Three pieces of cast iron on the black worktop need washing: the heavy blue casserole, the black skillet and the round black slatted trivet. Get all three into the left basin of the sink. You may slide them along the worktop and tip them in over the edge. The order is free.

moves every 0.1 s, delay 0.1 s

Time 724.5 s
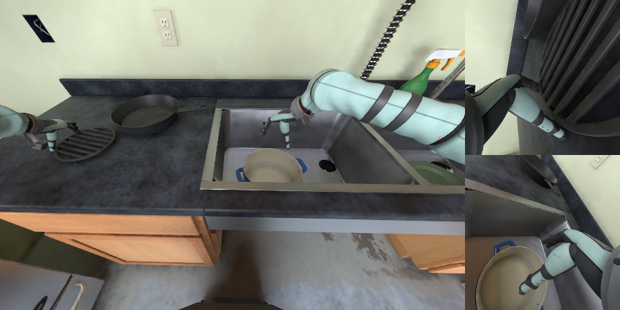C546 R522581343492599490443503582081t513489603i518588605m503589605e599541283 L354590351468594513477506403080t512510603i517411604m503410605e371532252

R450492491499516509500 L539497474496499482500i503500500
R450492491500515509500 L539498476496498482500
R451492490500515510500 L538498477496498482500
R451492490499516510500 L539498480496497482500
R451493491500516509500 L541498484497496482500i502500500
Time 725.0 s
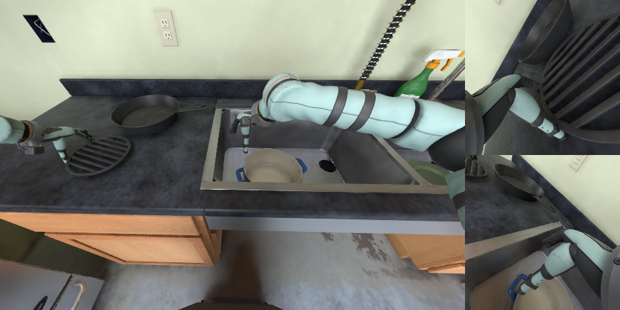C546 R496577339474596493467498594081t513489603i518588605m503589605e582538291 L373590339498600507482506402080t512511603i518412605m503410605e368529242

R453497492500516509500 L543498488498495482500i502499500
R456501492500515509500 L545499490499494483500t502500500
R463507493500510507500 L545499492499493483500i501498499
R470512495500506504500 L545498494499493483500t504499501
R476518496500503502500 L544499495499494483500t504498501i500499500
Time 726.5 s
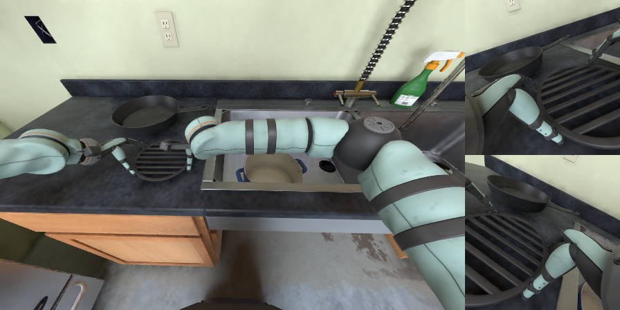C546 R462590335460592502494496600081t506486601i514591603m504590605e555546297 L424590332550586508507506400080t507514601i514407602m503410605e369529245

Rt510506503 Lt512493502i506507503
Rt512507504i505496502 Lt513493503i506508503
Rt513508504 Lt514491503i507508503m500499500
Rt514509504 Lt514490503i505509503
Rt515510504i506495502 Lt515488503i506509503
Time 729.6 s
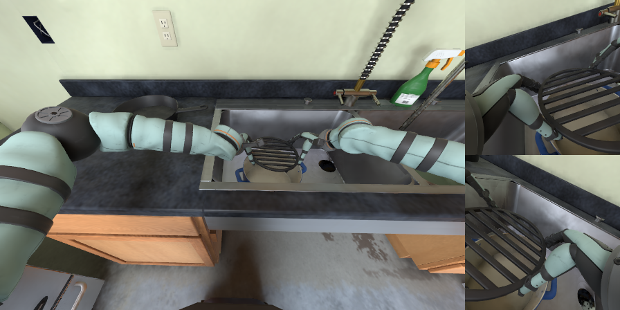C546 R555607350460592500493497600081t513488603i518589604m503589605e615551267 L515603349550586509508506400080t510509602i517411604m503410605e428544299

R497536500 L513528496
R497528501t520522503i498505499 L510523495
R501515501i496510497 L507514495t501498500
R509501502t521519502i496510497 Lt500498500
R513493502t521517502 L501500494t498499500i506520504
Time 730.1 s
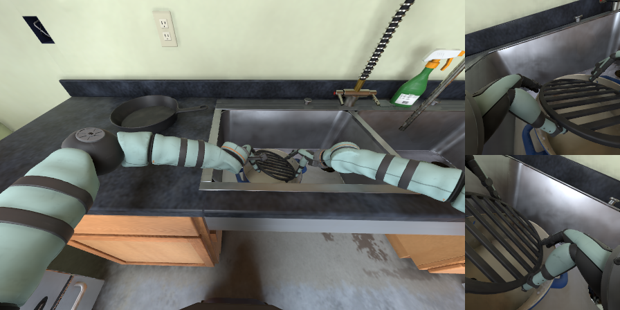C546 R559622350460592501492496600079t514497605i519586605m503589605e615558266 L518613349550586509509506401080t519507603i519414605m503410605e431552299

R514489502t520514501i499504499 L498499495
R509490502t516510500 L498499497t496498500i504516503
Rt510504499 Li500499500
Rt491488499 L497500500t497502501i496485497
Rt486483498 Lt498503501i495483496e502497501
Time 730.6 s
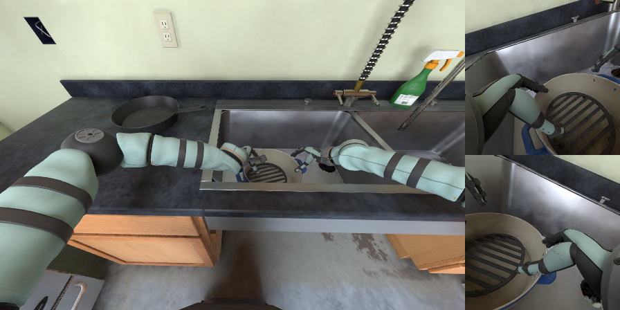C546 R563620351459591501493496600072t529505606i518589604m503589605e616557266 L518614348550586508507506400077t514506603i522423608m503410605e431552300

Rt485485497 Lt498503501i496488497
Rt490492498 Lt499503500
Rt494496499
hold
L498498499
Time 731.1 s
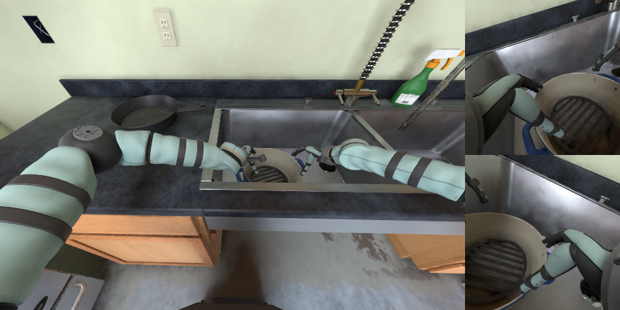C546 R563619351459591501493496600081t513489603i518589604m503589605e616556266 L518613348550586508506506400080t513511603i518411604m503410605e431551300

R499499498 L497498499
hold
hold
hold
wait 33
R501489498 L497492500501503502500t500491501i499506501m500504500
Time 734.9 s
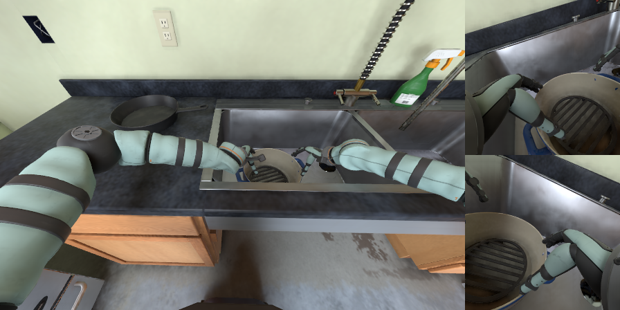C546 R563620351459591501493496600081t512490603i518589604m503589605e616556265 L517613348550586508506506400080t513511603i518411604m503410605e430551299

R503478497502501499500 L496484500503506503500t500486501i499511501m500510500
R506466495503501498500 L494476499504510505500t500489501i500513500m500512500
R509457495503501498500 L493470499505513507500t500494500i500504500m500512500
R510452495504501498500e507476488 L492467500507514508500t500496500i500504500m500505500
R511451494504502498500e506474487 L492466501507514508500t500498500i500501500m500499500
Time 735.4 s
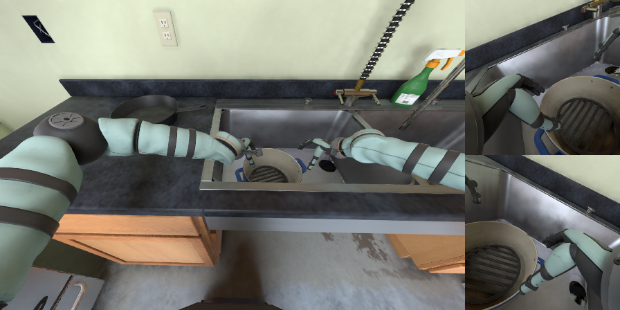C546 R567604350462592506495491600081t512490603i518589604m503589605e620546259 L515602348543590506488512401062t513498604i518423605m504424605e426539298

R514452491504502498500 L492466500506515508500t500492500i500507500m500501500
R518455486504502498500 L492467500506515508500t500499500i500501500m500502500
R522460481504502498500 L490469501507515508500m500503500e496472492
R525464476504501498500 L488471501507515507500e496472491
R528470471504501498500 L486474501506515508500
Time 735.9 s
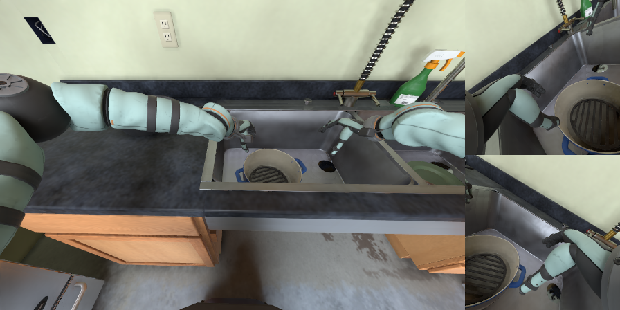C546 R578580343466593515499483599081t512490603i518589604m503589605e626534244 L510585350531595508459521411056t513494604i518426605m504425605e423522294

R530475468504502498500 L484476502506514508500
R531478467504502498500 L483478502507514508500
R531480466503501498500 L481481502507515508500
R531480466503501497500 L478484503506515508500
R531480466503501497500 L476487504506515508500
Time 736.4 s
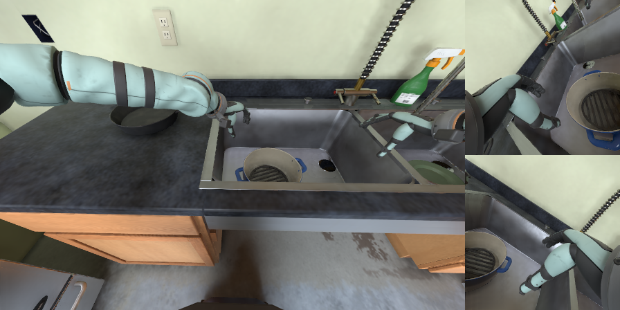C546 R595567325470593523501476597081t512490603i518589604m503589605e626524219 L500573352519597513433523429056t513495604i518426605m504426605e416516289

R530481467503501498500 L474490505507515508500
R529482470504502499500 L472493505507515508500
R523485476503501499500 L470495505507515509500
R516489482501501499500 L469497506507515509500
R508494490 L468498507506515508500
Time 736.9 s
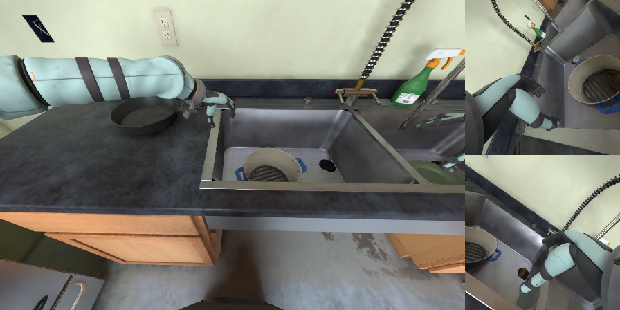C546 R611558310474592530503469595081t512490603i518589604m503589605e622521201 L483569356507597522411517457056t513495604i518426605m504426605e405525288

R501498497500500499500 L468498506506515508500e488512497
Re503502503 L468499506507515508500e490509497
L467498506507515508500
L467499506507515508500
R500498499 L467498506507515508500
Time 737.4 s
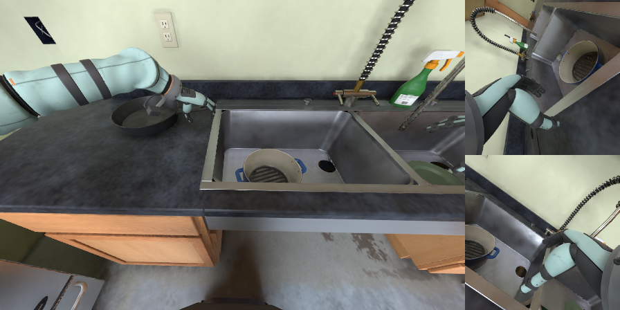C546 R612558309475592530502469595081t512490603i518589604m503589605e622522200 L465570360501594533401506486056t513495604i518426605m504426605e398531286

L468498506506514508500
L468498506506514508500
L467499506507514509500
L467498506507514509500
L467498506507515508500e500501500
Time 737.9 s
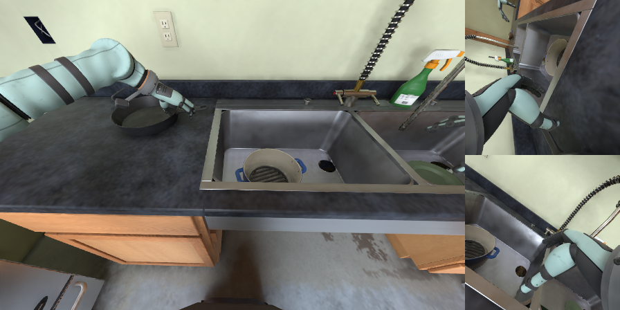C546 R612558309475592530502469595081t512490603i518589604m503589605e623522200 L449570364498590544401492511056t513495604i518426605m504426605e395535285

R499498499 L469498506506514508500
L475498504505511507500
L482499502504508505500
L490498501
hold
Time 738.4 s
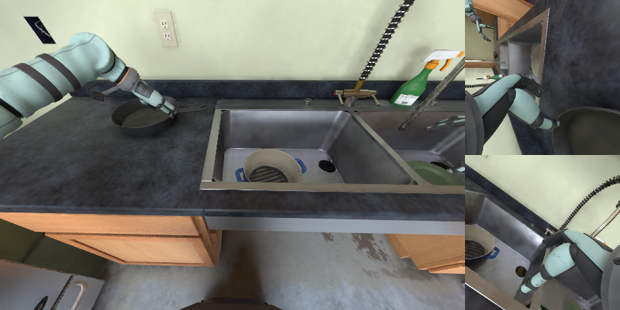C546 R612558309475592530502469595081t512490603i518589604m503589605e623522200 L436569367498585553407479531056t513495604i518426605m504426605e395535285

L500499499500500500500
hold
hold
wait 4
L499506504t500495500i500504500m500505500
L498514510
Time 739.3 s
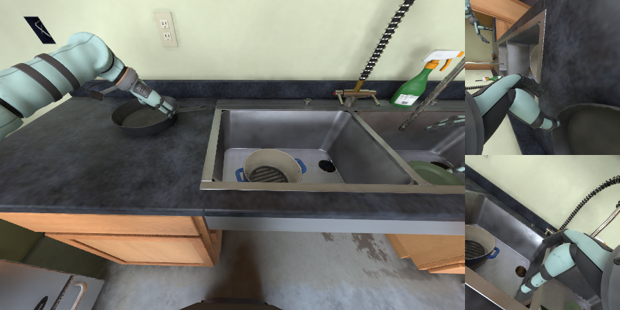C546 R612558309475592530502469595081t512490603i518589604m503589605e623522200 L436571369498585553407479531055t513494604i518427605m504427605e396536286

L498519514t500495500i500504500m500505500
L498520515t500495500i500504500m500505500
L498520514t500495500i500505500m500505500
L499519512501500501500i500505500m500505500
L499517511t500496500i500505500m500505500e519517511
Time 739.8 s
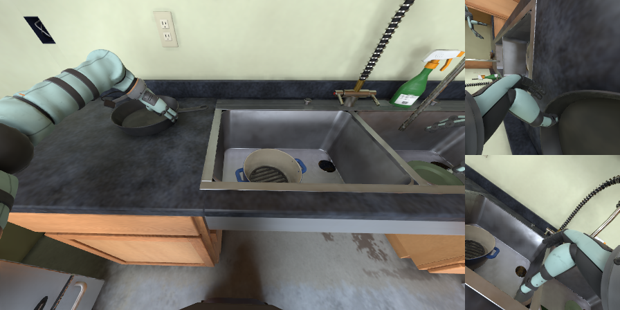C546 R612558309475592530502469595081t512490603i518589604m503589605e623522200 L435582377498585553407479531040t513487604i518434605m504435605e404543292

L499515509t500496500i500505500m500505500e519517510
L499509504t500496500i500505500m500505500
L499502500t500496500i500506500m500505500
Lt500496500i500506500m500505500
Lt500496500i500506500m500505500
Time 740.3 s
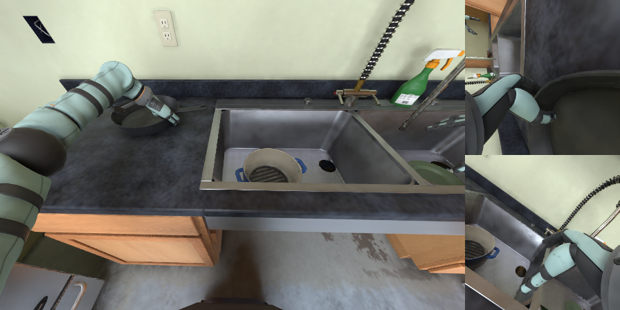C546 R612558309475592530502469595081t512490603i518589604m503589605e622522200 L435587380498585553407478531028t513482604i518441606m504442605e409547294

Lt500496500i500506500m500505500
Lt500496500i500506500m500505500
Lt499496500i500506500m500505500
Lt499496500i500506500m500505500
Lt500495500i500506500m500505500
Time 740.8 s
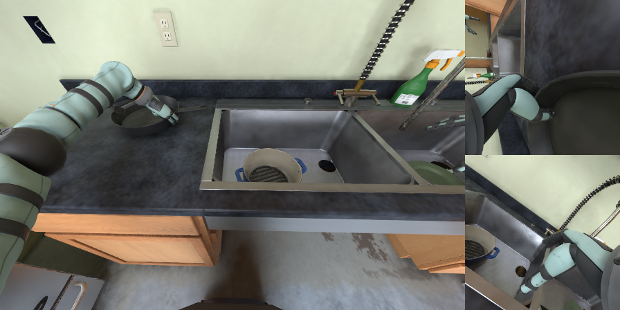C546 R612558309475592530502469595081t512490603i518589604m503589605e623522200 L435587380498585553407478531013t513476605i518451606m504450606e409547294

Lt500495500i500506500m500506500
Lt500495500i500506499m500500499
Lt500495500i500502499
Lt500495500
Lt500495500
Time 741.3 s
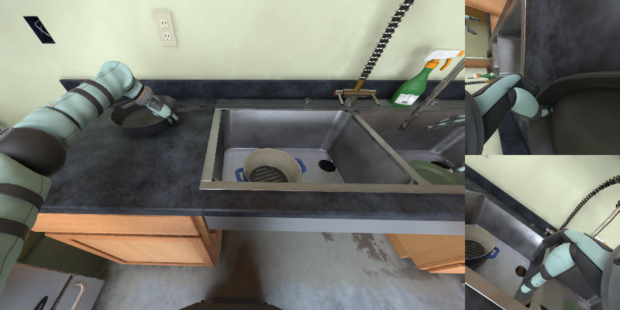C546 R612558309475592530502469595081t512490603i518589604m503589605e622522200 L435587380498585553407478531004t513469605i518454606m504451605e408547294

Lt500495500
Lt501492497i499507497m500502499
Lt503477489i498518492m500508497
Lt505465478i498526485m500513494
Lt506463474i497528483m501513493
Lt507463474i496528483m501513493
hold
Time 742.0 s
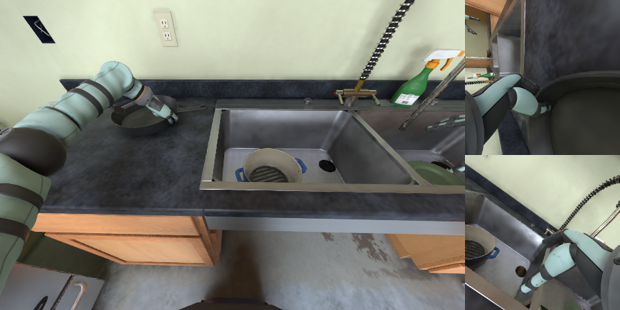C546 R612558309475592530502469595081t512490603i518589604m503589605e623522200 L435587380498585553407478531000t512465604i518456605m505452604e409547294

Lt507464475i497529482
hold
hold
L500497498
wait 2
L508492494
L517488489
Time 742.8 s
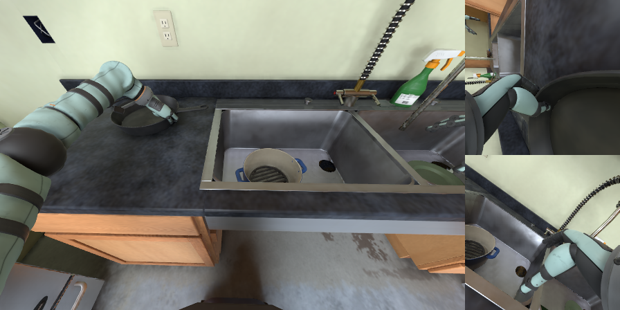C546 R612558309475592530502469595081t512490603i518589604m503589605e623522200 L436587379498585553407478531000t512466604i518457605m503453604e408547293

L529485484t508462474i497527483m501512494
L537485478501501499500
L543488475
L545491475
L544494476499501500500
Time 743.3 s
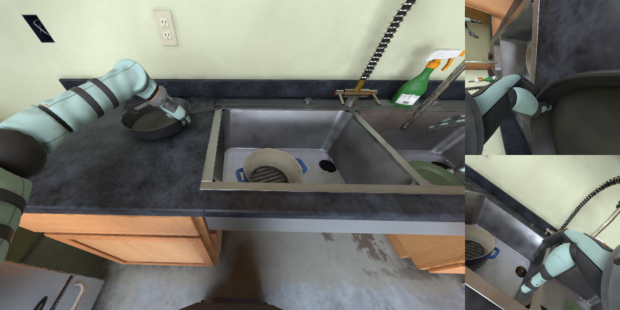C546 R612558309475592530502469595081t512490603i518589604m503589605e623522199 L457584368498585553408478532000t514466604i518456605m507454604e403545291

L542495476e507493503
L542494476
L543490476499500499500
L544490477
L544493479499499500500
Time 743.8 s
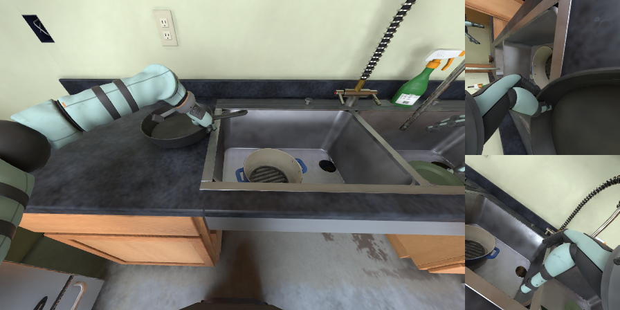C546 R612558309475592530502469595081t512490603i518589604m503589605e623522199 L478583358499586552408479532000t514466604i518456605m507454604e408542293

L544495481499498500500
L545494483499498500500e528494509
L545494484499497500500e531493509
L545494485500497499500e533493508
L545496486500497500500e536495507
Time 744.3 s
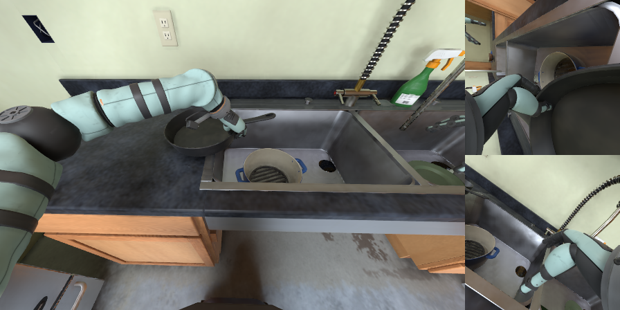C546 R612558309475592530502469595081t512490603i518589604m503589605e622522199 L503583350496587550406480528000t514466604i518456606m507454604e422539297

L545497487499496500500e540497506
L542505489499496500500e539502504
L539512491500497500500e538507503
L536519491499497500500e535511501
L532522492499498499500e533514500
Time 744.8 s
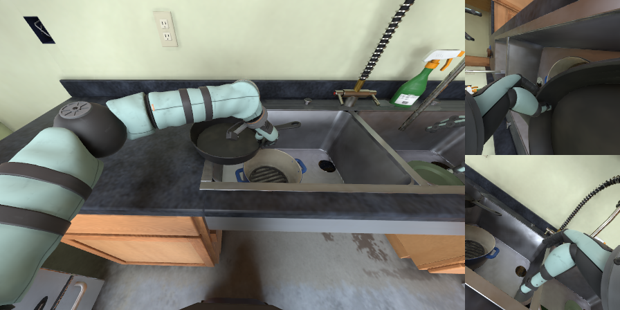C546 R612558309475592530502469595081t512490603i518589604m503589605e622522200 L525590345492588547405479522000t513466604i518456605m507454604e442540299

L528522493500499498500e528517499
L526522493499499497500e525519498
L521523495498499496500t508463474m497514492e521521497
L517524497499500495500e518522497
L516522497499501495500e517523495
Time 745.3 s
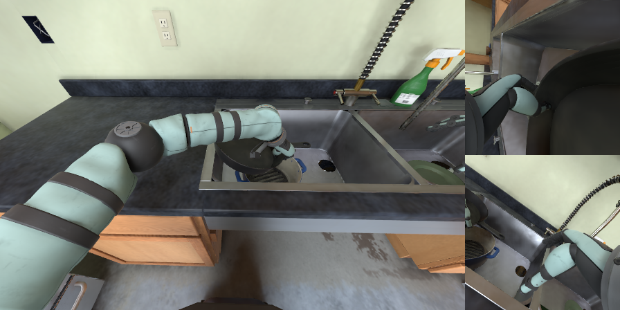C546 R611558309475592530502469595081t512490603i518589604m503589605e622522200 L539605343496589545403485521000t512464603i518456606m506451606e454550298

L515520498499500495500e518523494
L514515499499500494500t507466476m498516491e518520494
R498498498 L518513498498500494500m499510495e523519491
L521511498498499495500e526517489
R501498498 L520505497499500496500t506462473i497527483m503511494e524511489
